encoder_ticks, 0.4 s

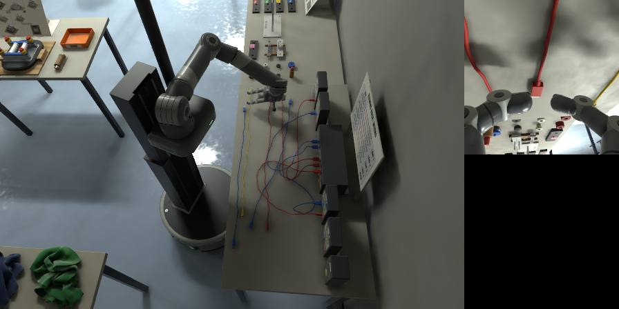R joints -102 88 -58 95 -40 -89 0, 255 567 36, -30 35 -89, -89 -43 13, 21, tips 0 -23 158, 30 125 156, 0 21 160, -30 125 157. Torso joints 912. Base. Camera 731 -588 1507, -30 42 -86, 89 45 -8
889,3044,1391,3126,1588,1041,2049,21,0,-23,158,30,125,156,0,21,160,-30,125,157,912,0,0,2048

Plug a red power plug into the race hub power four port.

885,3075,1401,3107,1615,1065,2061,21,0,-24,158,30,126,156,0,22,160,-30,124,157,911,0,0,2048
